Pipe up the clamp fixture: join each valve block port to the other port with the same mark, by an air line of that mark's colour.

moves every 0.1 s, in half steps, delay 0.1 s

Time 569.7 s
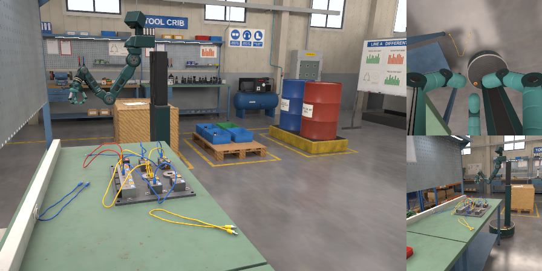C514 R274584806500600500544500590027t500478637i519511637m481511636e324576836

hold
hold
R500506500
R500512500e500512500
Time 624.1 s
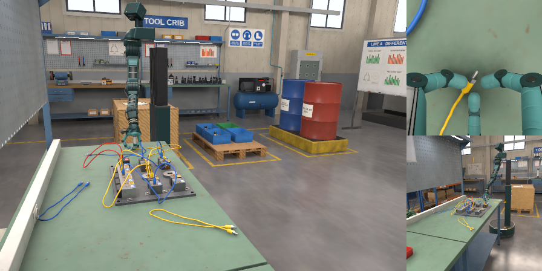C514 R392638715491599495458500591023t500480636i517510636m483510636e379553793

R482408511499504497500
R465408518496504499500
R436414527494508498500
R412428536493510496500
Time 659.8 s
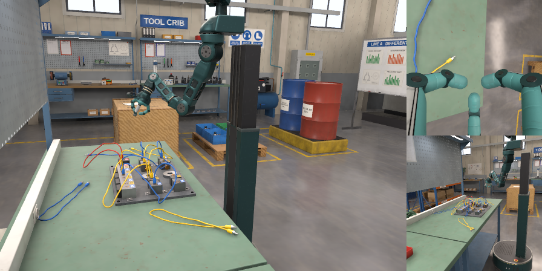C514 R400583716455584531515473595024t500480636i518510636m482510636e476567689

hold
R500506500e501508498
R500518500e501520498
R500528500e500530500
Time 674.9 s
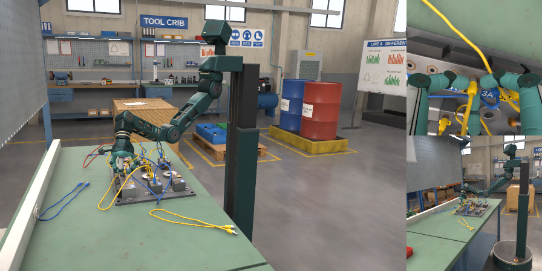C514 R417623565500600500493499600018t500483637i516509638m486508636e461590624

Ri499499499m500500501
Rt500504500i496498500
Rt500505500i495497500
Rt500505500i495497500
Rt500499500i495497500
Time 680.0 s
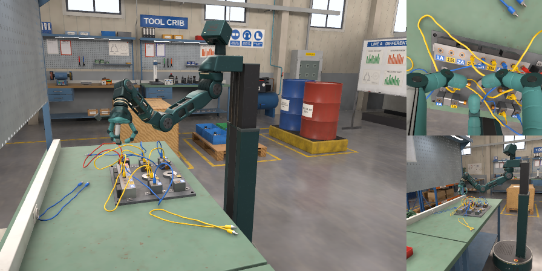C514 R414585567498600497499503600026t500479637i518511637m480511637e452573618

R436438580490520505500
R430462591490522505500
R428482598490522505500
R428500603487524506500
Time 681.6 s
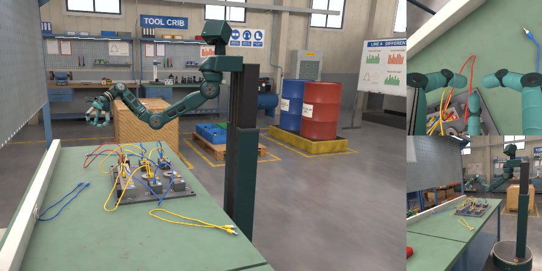C514 R358589650469591474560540569025t500479637i518511637m482510637e438584674

R458564596489524507500
R463578587491524508500
R471590577491524508500
R482606555492522506500
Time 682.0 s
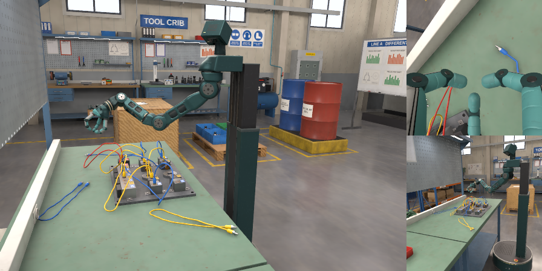C514 R348604671459587473569549554025t500479637i518511637m482510637e443588684

R491612535494518506500
R498594514496512505500
R504568501497508503500
R503536497
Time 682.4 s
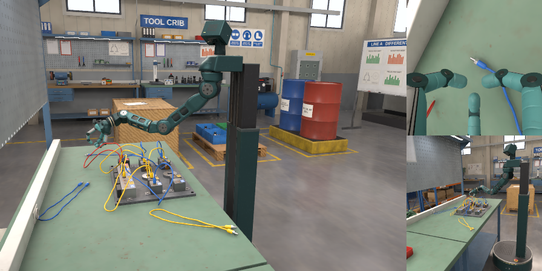C514 R345626680453584474574554541025t500479637i518511637m482510637e449595686

hold
hold
hold
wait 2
R484508499
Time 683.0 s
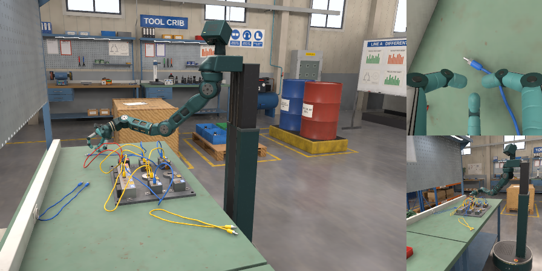C514 R345631680452584474574555540025t500479637i518511637m482510637e450597685

R466518499
R461522498501498498500
R463522498
R477520499
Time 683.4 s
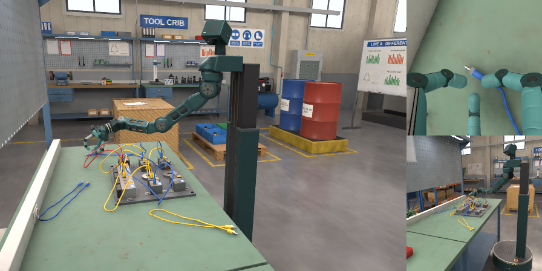C514 R339634679452584474574554540025t500479637i518511637m482510637e444590686

R494520500
R502516501
R502510501
R500506500
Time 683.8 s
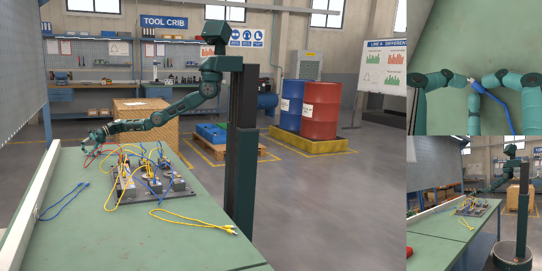C514 R337638679453584474574554540025t500479637i518511637m482510637e439583687

hold
hold
Rt500502500i497498500m503498500
Rt500505500i495497500m504497500
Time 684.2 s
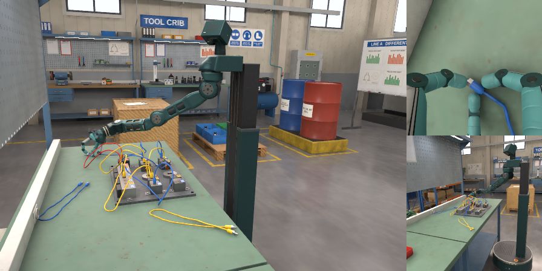C514 R337638679453584474574554540025t500479637i518510637m482510637e439582687

Rm504497500
Rt500504500i495497500m505497500
Rt500504500i496497500m505497500
Rt500504500i499499500m501499500
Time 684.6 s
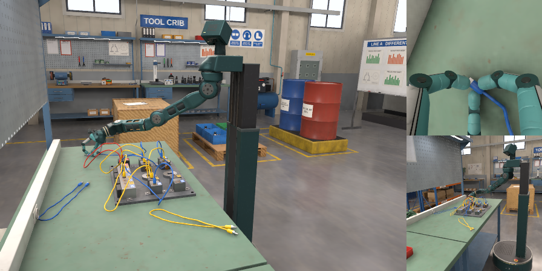C514 R337639679453584474574554540014t500485637i513507637m487508637e439583687

Rt500501498i497498497m503498497
Rt500503497i492496494m508496494
Rt500505495i488493490m512493490
Rt500506496
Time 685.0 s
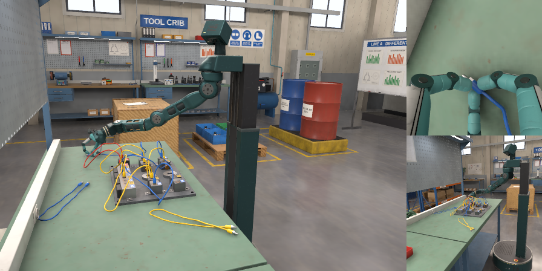C514 R337639679453584474574554540011t500488635i512507637m487507637e439583687

Rt500503498i488493490m513493490
Rt500501501i487493490
Rt500499502
R500494500
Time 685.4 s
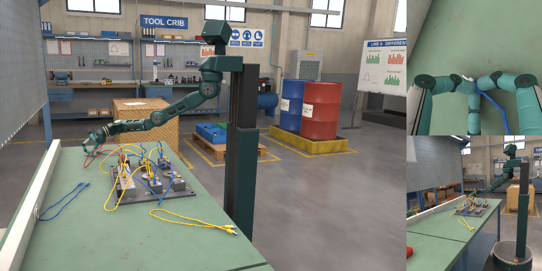C514 R337639679453584474574554540008t500492632i512507637m487507637e439583687

R500488500m513493489
R500478500i487493489m514493489
R501468498502498501500i487493489m514493489
R501450498504492501500i487494489m514493489
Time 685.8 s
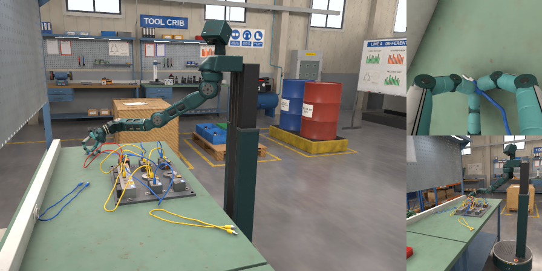C514 R337635679453584474574554541008t500492632i512507637m487507637e440584687

R504432493506484500500t500498502i487494489m514494489
R516412478511476497500i486494489m514494489
R530402459513472498500i486494489m514494488
R545404441513472498500i486494489m514494489
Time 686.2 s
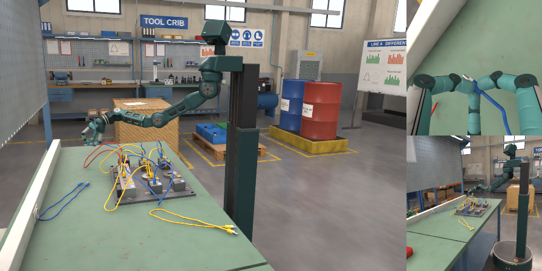C514 R339619676456586473567551554009t500491633i512507637m487507637e440585686

R553414429514472496500i486494489m514494489
R557424422514472496500i486494489m514494489
R559428418512474496500t500500502i486494489m514494489
R560430414512474496500i486494489m514494489
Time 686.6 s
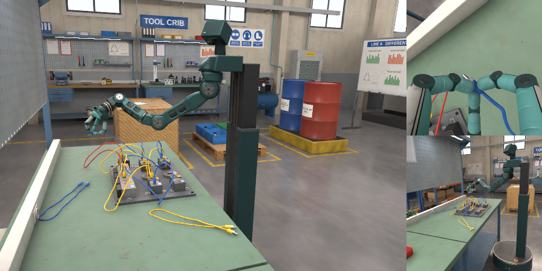C514 R351601661463589475555543571009t500490633i512507637m488507637e441587681

R558432414513474498500i486494489m514494489
R559434412515474499500i486495489m514494489
R558436407515474499500i486495488m514494488
R558440406516472497500i486495488m514495488
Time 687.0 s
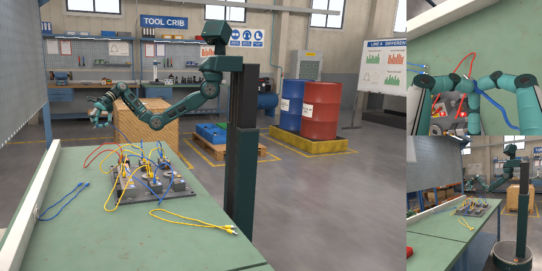C514 R365586642468592478541534585009t500490633i512507637m488507637e439585671

R559446404516472497500i486495488m515495488
R564458403516472497500t500499502i485495488m515495488
R566470402516472497500i485495488m515495488
R565482397517474499500i485495488m515495488
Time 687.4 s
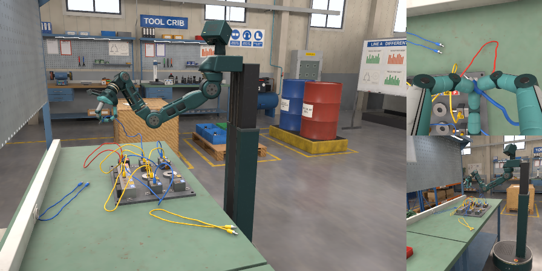C514 R379576622473595484522522595009t500490633i512507637m488507637e436579657

R564492395517474499500i485495488m515495488
R560502394515474499500i485495488m515495488
R558512393515474499500i485495488m515495488
R557520392517474499500i485495488m515495488
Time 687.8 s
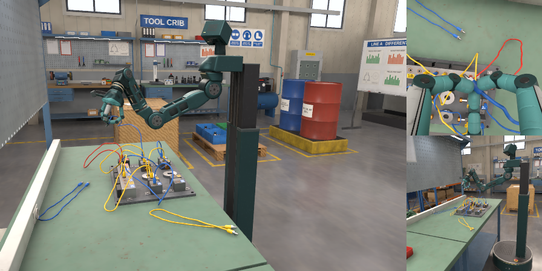C514 R393575599476597491503510599009t500490633i512507637m488507637e440576640

R555522392519474500500t500498503i485495488m515495488
R557526392521474499500i485495488m515495488
R559532397525472500500i485495488m515495488
R562544402529468501500t500500501i485495488m515495488
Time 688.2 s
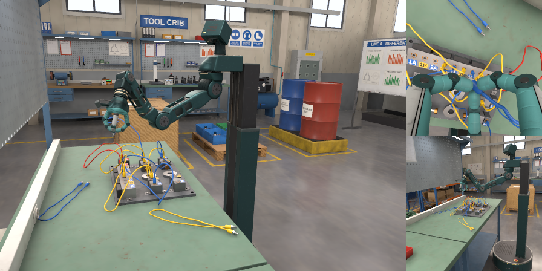C514 R406580576477597502483494598010t500488635i512507636m487507637e449573622

R558554414533464502500t500501500i485495488m515495488
R547572433537462504500i485495488m515495488
R531588456539464504500i485495488m515495487
R517602474539464502500i485495488m515495487
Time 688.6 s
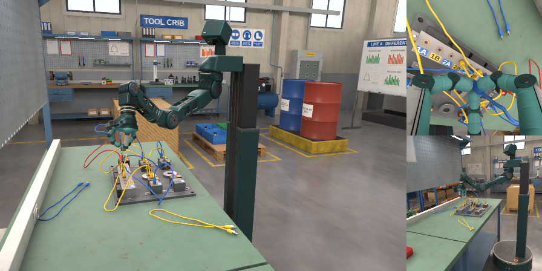C514 R418594560472593521458468585010t500488635i512507636m487507637e460569608

R508606488537464502500i485495488m515495488
R503590497530470504500i485495488m515495488
R502564501520478502500i485495488m515495488
R502532501510488501500t500506495i487492490m514492490
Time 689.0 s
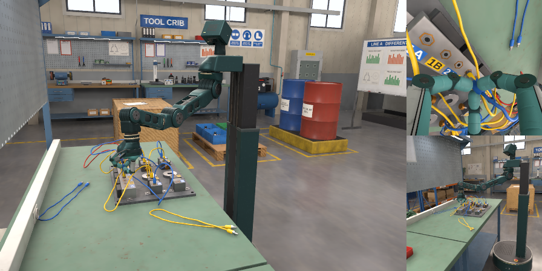C514 R419615558462585537441447561010t500488635i512507636m487507636e466565602

R500508500
hold
R499500502t500503500
hold
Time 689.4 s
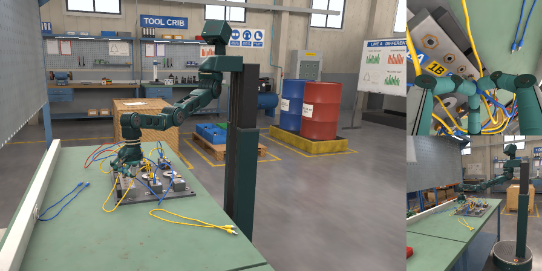C514 R419617558460584538440445558006t500494630i512507637m488507637e467564601

Ri486492490
hold
Rt500500502i487492490m513493490
Rt500499502i488493491m512493491
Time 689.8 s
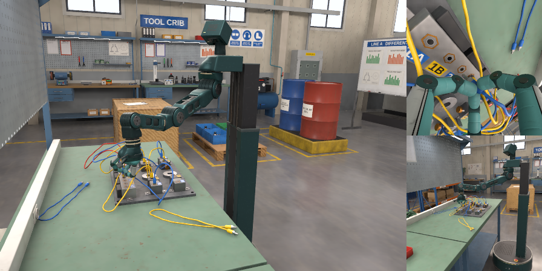C514 R419617558461584538440445558005t500495630i512507637m488507637e467564602

Rt500498503i489494492m511493492
Ri490494493m510494493
R500502500t500497503
R497510503497498501500t500498503i491495494m509495494
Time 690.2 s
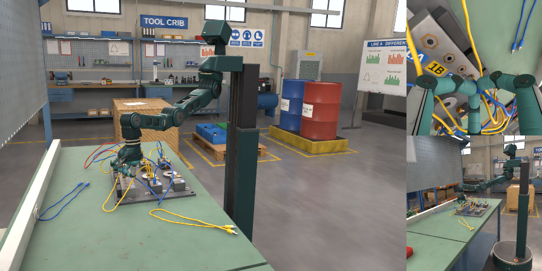C514 R419617558461584538440445558006t500494631i512507638m488507638e466564602

R494516506t500498503i492495494m508495494
R496516505
R499514502i492496495m508496495
R502510501t500498502i493496495m507496495
